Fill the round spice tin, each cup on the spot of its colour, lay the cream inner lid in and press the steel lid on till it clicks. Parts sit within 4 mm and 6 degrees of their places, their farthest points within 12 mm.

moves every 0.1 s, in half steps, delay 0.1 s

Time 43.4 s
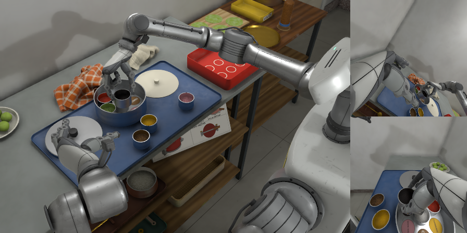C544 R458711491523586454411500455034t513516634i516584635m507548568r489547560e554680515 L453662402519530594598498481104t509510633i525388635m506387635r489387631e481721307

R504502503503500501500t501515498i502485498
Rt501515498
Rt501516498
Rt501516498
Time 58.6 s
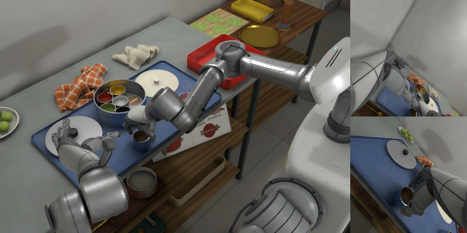C544 R475731462507599512413500550042t512510634i516591635m507547580r489544571e552689511 L454662402519530594598498481104t509510633i525388635m506387635r489387631e481721307

hold
Rt500501500i500496500
Rt501505500i500495500
Rt501508500i500495500
Rt501507500i500495500
Rt500502500i500496500
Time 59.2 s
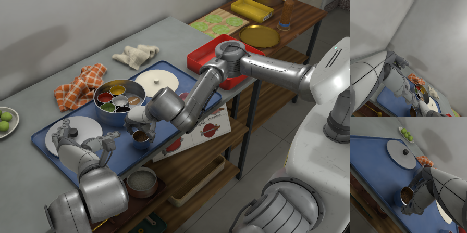C544 R475731462507599512413500550035t513515634i516587635m507547580r489544571e552689512 L454662402519530594598498481104t509510633i525388635m506387635r489387631e481721307

Rt500508499i501487499m500500499r500500499
Rt501523496i503474495m500500497r500500497
Rt503536491i505464490m500500496
R503488501500502500500t503534492i504468491r500500497
R501472502500506500500t502532492m500500497r500500497
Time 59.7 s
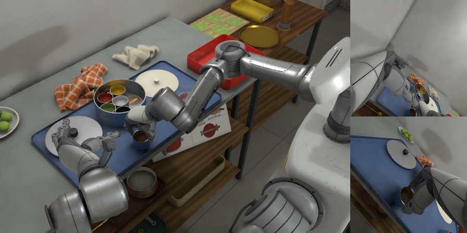C544 R475731462507599512413500550032t513516634i518583635m507547577r489544569e552689512 L454662402519530594598498481104t509510633i525388635m506387635r489387631e481721307

R501450506500510500500t502528494i500471493m500500497r500500497e490464498
R500426513500514500500t502524495i501475494m500500497r500500497e487422500
R497416530502518499500t502520497i501479496m500500497r500501497e496390506 Le499500503
R491420553500520500500t501515498i501484498m500500497r500501497e508402512
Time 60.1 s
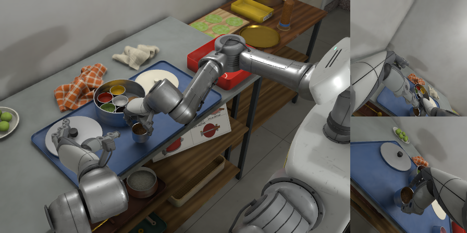C544 R475719464508599512418500557032t513516634i516583635m507547573r489544565e550673512 L454662402519530594598498481104t509510633i525388635m506387635r489387631e481721307

R488440574500522500500t501512498i501487498m500500497r500501497e518418516
R485466591500522500500t501510499i501489499m500501497e522452518
R482484599500520500500t501509499i501490499r500501498e518480516
R481494601500520500500t501513498i501488498
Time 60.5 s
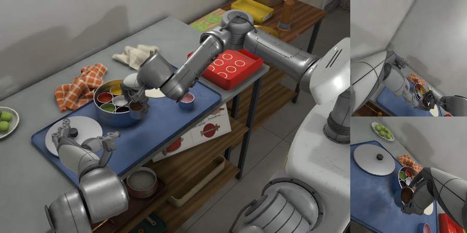C544 R471709481510599510428500570034t513515634i516584636m507547569r489545561e555661516 L454662402519530594598498481104t509510633i525388635m506387635r489387631e481721307

R482498599501522502500t501515498i501486498m500501499r499501499
R482498599501522502500t501517498i501484497
R484502594501520502500t502518498i502483497
R487506586503518501500t501518498
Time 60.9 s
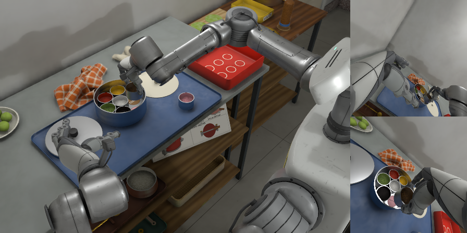C544 R467708500512599508439501579034t513516634i516584635m507548568r489546560e557662518 L454662402519530594598498481104t509510633i525388635m506387635r489387631e481721307

R489510567503514501500t501517498
R494514538501508502500t501516498
R499512516t501516498
R503508505t501516498
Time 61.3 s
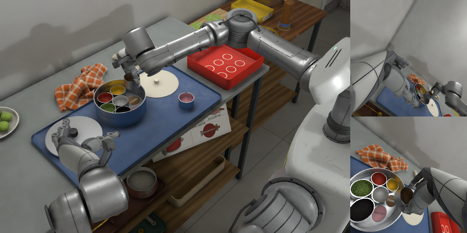C544 R464711515512599507448501585034t513516634i517583635m507549568r488546560e557664519 L454662402519530594598498481104t509510633i525388635m506387635r489387631e481721307

Rt501516498i501484498
Rt501516498
Rt501516498
Rt501515498
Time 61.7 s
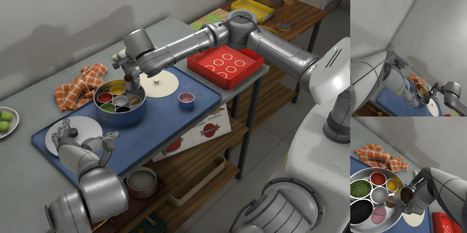C544 R464712515512599507448500586034t513516634i516584636m507549568r488546560e558665519 L454662402519530594598498481104t509510633i525388635m506387635r489387631e481721307

Rt501514498i501485497
Rt501513499i501486498
Rt501513499i501487498
R503506501t501513498
R501518502t501515498e496506497
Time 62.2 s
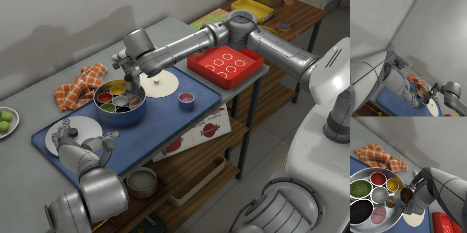C544 R464712515512599507448500585034t513515634i516583635m507549568r488546560e558665519 L454662402519530594598498481104t509510633i525388635m506387635r489387631e481721307

R501532502t501515498
R501542502t501515498i502486498
R503550501t501516498
R504552500t501516498
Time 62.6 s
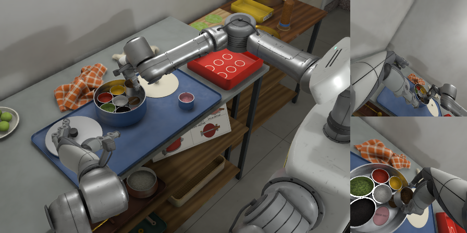C544 R464720516512599507448500585034t513515634i516583636m507549568r488546560e557668519 L454662402519530594598498481104t509510633i525388635m506387635r489387631e481721307

R503544501t501516498i501485498
R503532501t501517498
R502518499t501517498
R504508498t501516498
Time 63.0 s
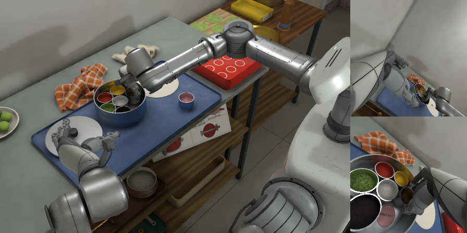C544 R464730516512599507448500586034t513516634i516584636m507549568r488546560e557674519 L454662402519530594598498481104t509510633i525388635m506387635r489387631e481721307

R504504500t501515498
R503500501t501514498
Rt501514498i502485497
Rt501514498
Rt501514499i502487498
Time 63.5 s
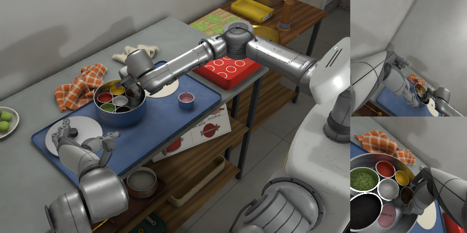C544 R464730516512599507448500586034t513515634i516583635m507549568r488546560e557675519 L454662402519530594598498481104t509510633i525388635m506387635r489387631e481721307

Rt501517498i501485498
Rt501520497i501483497
Rt501510499i501491499
Rt500499500i501500500
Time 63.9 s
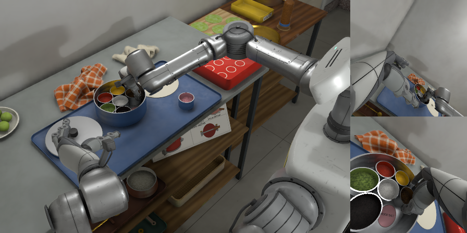C544 R464730516512599507448500585034t513516634i516583635m507549568r488546560e557675519 L454662402519530594598498481104t509510633i525388635m506387635r489387631e481721307

hold
Rt500499500i500501500
Rt500499500
Rt500499500i500501500
Rt500497500i500503500
Ri500502500
R504488500t500499500i500503500m500499502r500499502
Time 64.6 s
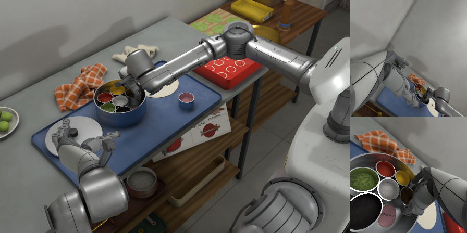C544 R464730516512599507448500585039t512512634i517587635m507549568r488546560e557675519 L454662402519530594598498481104t509510633i525388635m506387635r489387631e481721307

R504472500t500501500m500499506r500499506e497478499
R504448500500502500500i499501500m500500506r501497507
R506424499500504500500m500500507r501498507
R530424497500510500500m500500506r501499505
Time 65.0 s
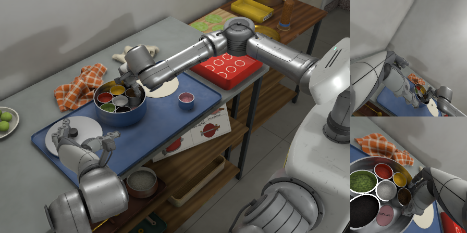C544 R464725516512599507449500586040t512512634i517589635m507548573r489544565e557671519 L454662402519530594598498481104t509510633i525388635m506387635r489387631e481721307

R566444496500516500500m500499505r500500504
R592468494501522502500e547478535
R603486494498524501500m500500502e554458535
R604494491498522501500e556440529
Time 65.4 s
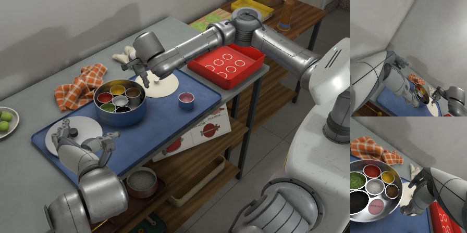C544 R476713514511599506458499591039t512512634i516589635m507547579r489543571e564664524 L454662402519530594598498481104t509510633i525388635m506387635r489387631e481721307

R606498490500522500500e554430521
R607504492499524498500e553428515
R605510493497524499500e551448514
R594524494497524499500e540466510
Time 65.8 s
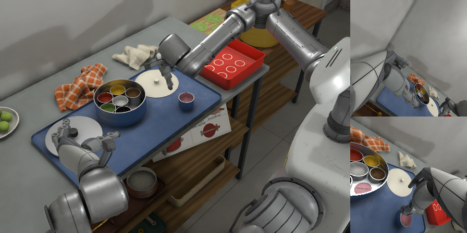C544 R501713512510599504476498597039t512512634i516589635m507547580r489543571e581647531 L454662402519530594598498481104t509510633i525388635m506387635r489387631e481721307

R573544495497522499500e520490506
R547550498497516499500e507512506
R523542498499510498500
R509528500499506498500
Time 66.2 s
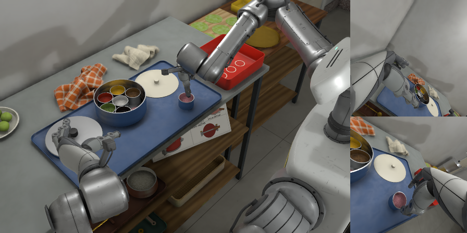C544 R514720511509600502489499599039t512512634i516589635m507547580r489543571e584647532 L454662402519530594598498481104t509510633i525388635m506387635r489387631e481721307

R504514500
hold
hold
hold
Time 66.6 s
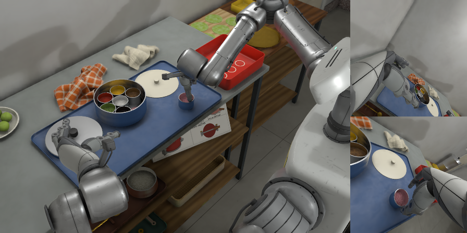C544 R515724511510599501492500600039t512512634i516589635m507547580r489543571e583649532 L454662402519530594598498481104t509510633i525388635m506387635r489387631e481721307

hold
R500512500t499498500i500503500
R500526500
R503530501
R505526502
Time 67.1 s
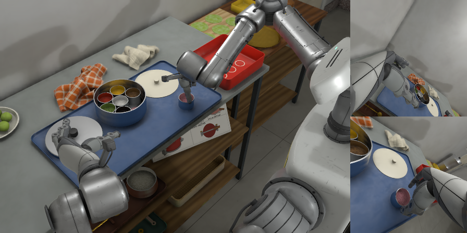C544 R515727511511599501492500600042t512511634i516591635m507547580r489543571e582651532 L454662402519530594598498481104t509510633i525388635m506387635r489387631e481721307

R504516500
R502506499
hold
hold
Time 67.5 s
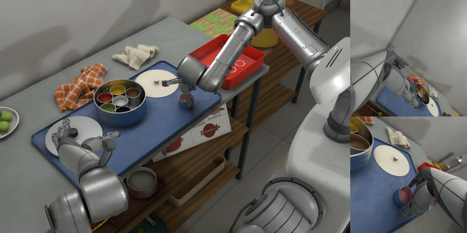C544 R515731511510599501492500600043t512510634i516591635m507547580r489543571e582653533 L454662402519530594598498481104t509510633i525388635m506387635r489387631e481721307

hold
Rt500501500i500496500
Rt501504500i500495500
Rt501508500i500495500
Ri500495500
Rt500501500i501496500
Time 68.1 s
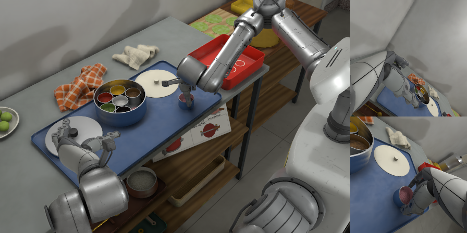C544 R515731511510599501492500600037t513514634i516587635m507547580r489543571e582653533 L454662402519530594598498481104t509510633i525388635m506387635r489387631e481721307

Rt500513498i502482497m500500498r500500498
Rt502527494i504470493m500500496r500500497
Rt503536491i504465490r500500497
R503488501500502500500t502533492i503469492m500500497r500500497
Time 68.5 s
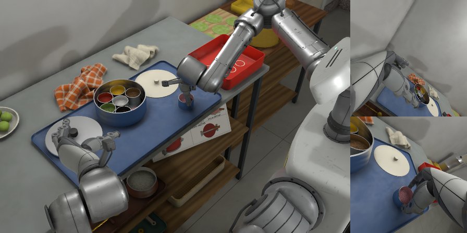C544 R515731511510599501492500600032t513517634i517583635m507547577r489543569e582653533 L454662402519530594598498481104t509510633i525388635m506387635r489387631e481721307

R503470501500504500500t502531493m500500497r500500497
R496446500500508500500t502526495i502473494m500500497r500500497
R485424496500514500500t501521496i502477495m500500497r500500497e485440478
R467416491500516500500t501516497i501482497m500500497r500501497e468420460
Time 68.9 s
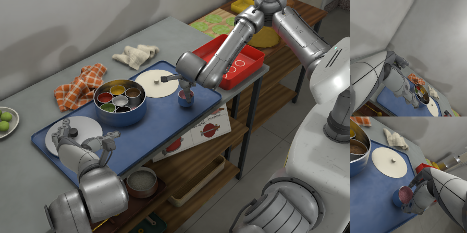C544 R514723511510599500496500600032t513517634i516583635m507547574r489543565e581646531 L454662402519530594598498481104t509510633i525388635m506387635r489387631e481721307

R445422486500518500500t501512498i501487498m500500497r500501497e447420443
R424442483500518500500t501510499i501489499m500500497r500501497e429450438
R407468481500518500500t501509499i502490499m500500497r500501498e414474430
R402490479500518500500t501512499i502489499m500501497r500501499e407492424
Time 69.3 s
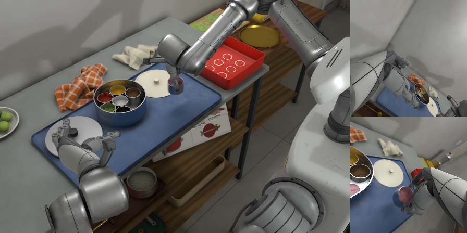C544 R502709508510599499508500600033t513516634i516583635m507547570r489544562e572635521 L454662402518530594598498481104t509510633i525388635m506387635r489387631e481721307

R399496479503518501500t501514498i501487498r500502499e406512422
R405500480503518501500t501516498i501485498e410530425
R412504482501516502500t501516498e420542429
R433512485501512502500t501516498i501484498e436542439
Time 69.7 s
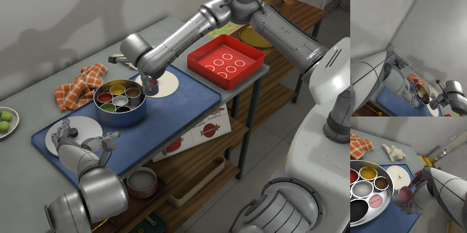C544 R480708504512599498523500597034t513516634i516583635m507548568r489546560e552636505 L454662402519530594598498481104t509510633i525388635m506387635r489387631e481721307

R461518492502508504500t501516498
R483516497502504504500t501514498i501485497
R496508500t501513499i502487498
Rt501512499i502488498
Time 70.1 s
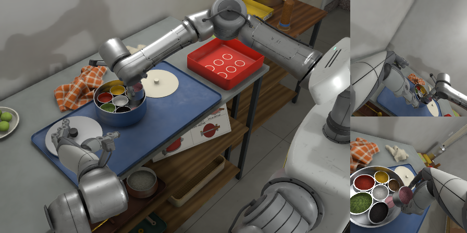C544 R469712501511599497529500596034t513516634i516583635m507548568r489547560e543643496 L454662402519530594598498481104t509510633i525388635m506387635r489387631e481721307

R503500501t501512499
Rt501514498
Rt501515498i501487498
Rt501515498
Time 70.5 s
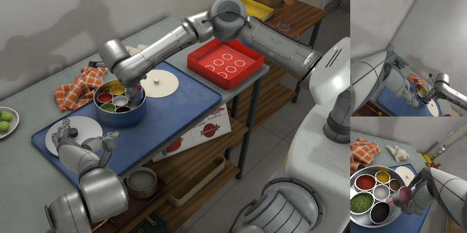C544 R469712501510599497529500596034t513516634i516583635m507548568r489547560e543643496 L454662402519530594598498481104t509510633i525388635m506387635r489387631e481721307

Rt501515498i501486498
hold
R505504502
R506516504t501514499i501487498
R506532504
R505544502
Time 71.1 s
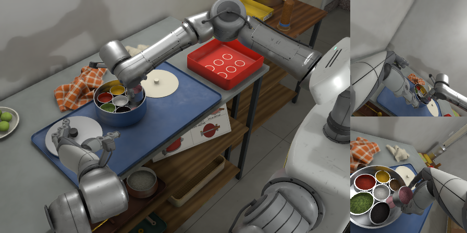C544 R469715502510599497529500596034t513516634i516583635m507548568r489547560e542645497 L454662402519530594598498481104t509510633i525388635m506387635r489387631e481721307

R504550500
R504552500t501513498
R503544501
R502532499
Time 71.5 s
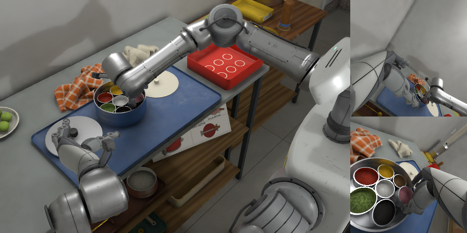C544 R470725502510599497529500596034t513515634i516583635m507548568r489547560e542650498 L454662402519530594598498481104t509510633i525388635m506387635r489387631e481721307

R502520499
R504510500
R504502500t501514498e495502494
hold
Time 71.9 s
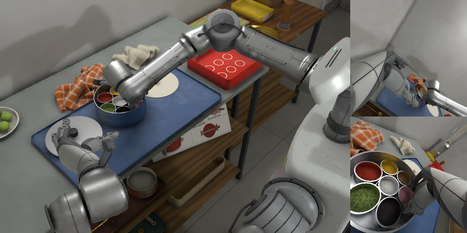C544 R469730502510599497529500596034t513515634i516583635m507548568r489547560e541653498 L454662402519530594598498481104t509510633i525388635m506387635r489387631e481721307

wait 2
Rt501507499i501493499
Rt500501500i500500501
Rt500499500i500501500
hold
Rt500499500i500500499
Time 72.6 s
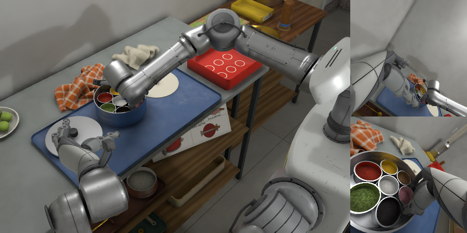C544 R470730502510599497529500596036t513514634i516585636m507548568r489547560e541653497 L454662402519530594598498481104t509510633i525388635m506387635r489387631e481721307

Rt500499500i500501500
Rt500498500i500502500
Ri500502500
R503488501t500499500i500503500m500499504r500499503
R503470501t500501500i500502500m500499506r500499506
R506448504500500504500m500500507r500499506
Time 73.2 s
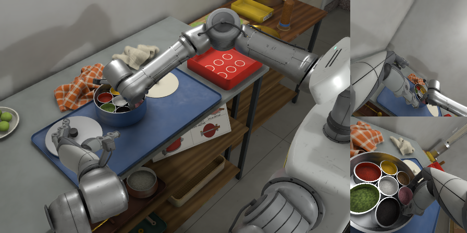C544 R469729502510599497529500596039t512512634i516588635m507548570r489546562e541652497 L454662402519530594598498481104t509510633i525388635m506387635r489387631e481721307

R509430509501496513500m500500507r500499506
R517434527503494521500m500500506r500498505
R529456548505492529500r500498504e564456561
R533478562504490536500m500500503
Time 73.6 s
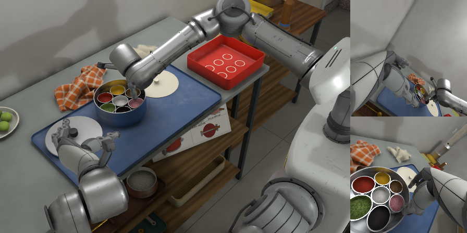C544 R471716506498600500526501597038t512513634i516588635m507547578r489544570e547643503 L454662402519530594598498481104t509510633i525388635m506387635r489387631e481721307

R535490565504490538500r500500501
R536496567504490538500
R536498567504490538500
R538502566504490538500e591514561
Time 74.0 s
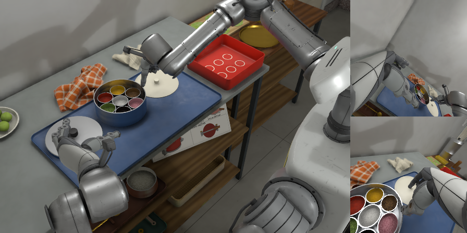C544 R478714523467594502517503599038t512513634i516588635m507547580r489544571e572640523 L454662402519530594598498481104t509510633i525388635m506387635r489387631e482721307

R537506565504490538500
R534514564504490538500
R531524563504490538500e589568553
R530540554504490538500e585596549
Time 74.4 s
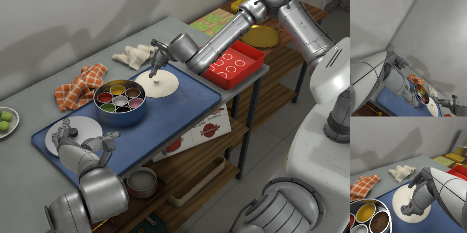C544 R484716536442582502508503600038t512513634i516588635m507547580r489544571e592648535 L454662402519530594598498481104t509510633i525388635m506387635r489387631e481721307

R525556544504490538500e573620539
R518558529504492533500e562618528
R511550515504494527500e540600514
R504534505504496518500e522574505 Le500502500
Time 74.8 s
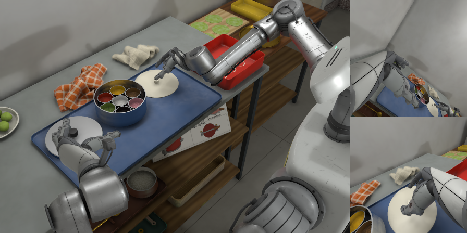C544 R487726543426568500502501600038t512513634i516588635m507547580r489544571e603666541 L454661402519530594598498481104t509510633i525388635m506387635r489387631e481721307

R503518501e507548501
R500506500e502526499
Re497512499
R502500499
